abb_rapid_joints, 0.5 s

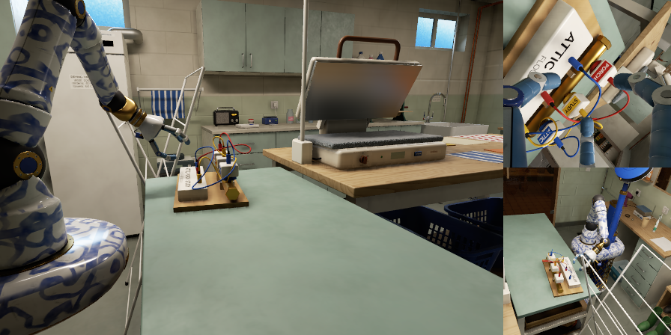R joints -54 23 20 111 -79 53 117, 392 429 145, 77 12 -62, 61 12 78, 70, tips 0 -43 146, 37 21 145, -37 21 145. Torso joints 495. Base. Camera 302 -601 298, 32 92 -23, 94 -33 -1
MoveAbsJ [-54.4,22.9,19.9,111.0,-79.3,52.5,117.0], vmax, fine, tool0;
g_MoveTo 69.8;
Set_thumb [0.0,-43.2,146.5];
Set_index [36.9,21.4,145.4];
Set_middle [-37.1,21.4,145.4];
Set_torso [494.9];
Set_base [0.0,0.0,0.0];

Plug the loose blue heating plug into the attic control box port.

MoveAbsJ [-54.5,13.9,23.4,107.5,-67.3,58.4,103.9], vmax, fine, tool0;
g_MoveTo 72.6;
Set_thumb [0.0,-43.9,146.9];
Set_index [37.9,22.4,146.0];
Set_middle [-38.1,22.4,146.1];
